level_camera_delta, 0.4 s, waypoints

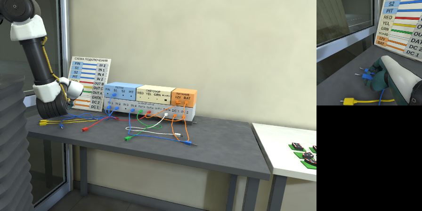R -559 344 1212, -62 78 -7, -12 0 99, 4, tips 15 33 124, 16 59 125, 7 44 65, -10 41 58, -21 40 53. Base. Camera 395, 1 23 97, 100 -6 0

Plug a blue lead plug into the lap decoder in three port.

R538402502500529501496t502522492i503479491m500501498r500501498l500501499
